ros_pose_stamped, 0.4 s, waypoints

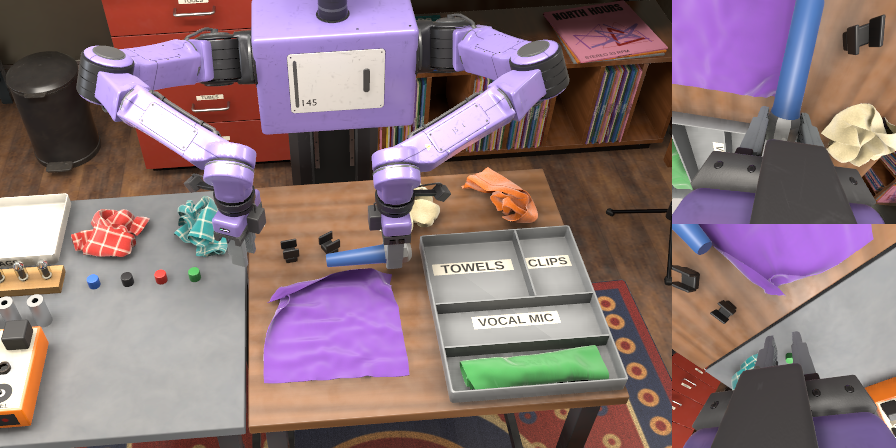R 506 -200 123, 0 0 -100, 91 -41 0, 24. L 485 74 72, 0 0 -100, -100 -1 0, 43. Base. Camera 1461 -80 1177, -69 4 -72, 8 100 -2
right_pose: {position: {x: 0.5060, y: -0.1997, z: 0.1230}, orientation: {x: 0.838, y: 0.545, z: -0.001, w: 0.002}}
right_gripper: {position: 0.0240}
left_pose: {position: {x: 0.4850, y: 0.0741, z: 0.0724}, orientation: {x: 0.710, y: -0.705, z: -0.001, w: 0.001}}
left_gripper: {position: 0.0429}
base: {forward: 0.0000, left: 0.0000, turn_left: 0.000}

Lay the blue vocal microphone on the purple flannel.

right_pose: {position: {x: 0.5057, y: -0.2002, z: 0.1226}, orientation: {x: 0.838, y: 0.545, z: -0.001, w: 0.001}}
left_pose: {position: {x: 0.5403, y: 0.0266, z: 0.0742}, orientation: {x: 0.710, y: -0.705, z: 0.000, w: 0.001}}
left_gripper: {position: 0.0374}
base: {forward: 0.0001, left: 0.0000, turn_left: 0.000}
